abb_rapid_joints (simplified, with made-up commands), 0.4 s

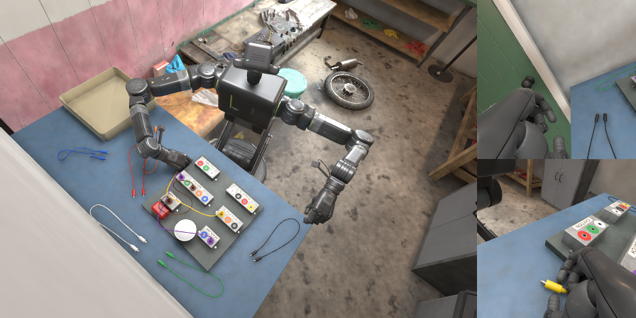R joints 91 48 -85 92 127 -83 -50, 433 -149 2, -39 -5 -92, -14 99 1, 11, tips 17 29 107, 18 65 108, 7 44 74, -10 41 66, -22 39 59. L joints 106 89 -74 108 86 -52 24, 536 438 191, 37 -20 -91, -93 0 -38, 11, tips 17 -29 106, 18 -65 108, 6 -43 74, -10 -40 66, -22 -39 60. Torso joints 184. Base. Camera 980 225 1103, -52 -10 -85, -40 91 13
T_ROB_R: MoveAbsJ [90.8,48.2,-84.6,92.2,127.3,-82.6,-50.2], v10, fine, tool0;
T_ROB_R: g_MoveTo 10.7;
T_ROB_R: Set_thumb [17.5,28.8,106.6];
T_ROB_R: Set_index [17.7,65.0,108.0];
T_ROB_R: Set_middle [6.6,43.9,74.3];
T_ROB_R: Set_ring [-9.6,40.5,65.5];
T_ROB_R: Set_little [-21.5,39.4,59.4];
T_ROB_L: MoveAbsJ [106.1,89.2,-73.9,107.9,86.1,-51.7,23.5], v10, fine, tool0;
T_ROB_L: g_MoveTo 10.6;
T_ROB_L: Set_thumb [17.2,-28.8,106.4];
T_ROB_L: Set_index [17.6,-65.5,107.5];
T_ROB_L: Set_middle [6.2,-43.2,74.4];
T_ROB_L: Set_ring [-10.1,-40.4,66.2];
T_ROB_L: Set_little [-21.6,-39.1,59.6];
Set_torso [183.8];
Set_base [0.0,0.0,0.0];

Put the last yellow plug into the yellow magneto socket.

T_ROB_R: MoveAbsJ [90.9,48.0,-85.9,92.0,127.3,-81.5,-51.1], v20, fine, tool0;
T_ROB_R: Set_thumb [17.4,28.6,106.7];
T_ROB_R: Set_index [17.0,64.7,107.9];
T_ROB_R: Set_middle [6.6,43.8,74.4];
T_ROB_R: Set_ring [-9.6,40.5,65.6];
T_ROB_R: Set_little [-21.4,39.5,59.5];
T_ROB_L: MoveAbsJ [105.9,89.2,-74.2,107.9,86.1,-51.4,23.4], v10, fine, tool0;
T_ROB_L: Set_thumb [17.1,-28.4,106.2];
T_ROB_L: Set_index [17.6,-65.5,107.6];
T_ROB_L: Set_middle [6.2,-43.3,74.5];
T_ROB_L: Set_ring [-10.2,-40.5,66.5];
T_ROB_L: Set_little [-21.3,-39.2,60.4];
Set_torso [185.2];
Set_base [-0.1,-0.1,0.0];
